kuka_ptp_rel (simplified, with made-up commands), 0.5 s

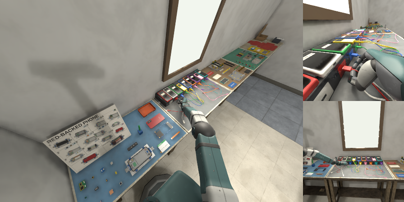R joints -44 85 47 -9 60, 630 598 17, 1 73 -68, 100 0 2, 0, tips 16 36 105, 19 58 106, 6 43 74. Torso joints 698. Base. Head 52 50. Camera -12 231 826, 40 51 -77, 79 -62 0

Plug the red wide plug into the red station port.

PTP_REL {A1 0.36, A2 -1.32, A3 2.75, A4 -1.40, A5 0.03}
GRIP(0.1)
SET_thumb({thumb_x 1.4, thumb_y 11.8, thumb_z -6.4})
SET_index({index_x 2.6, index_y -10.4, index_z -5.9})
SET_middle({middle_x 0.2, middle_y -0.2, middle_z -2.8})
SET_base({forward 0.0, left 0.0, turn_left 0.06})
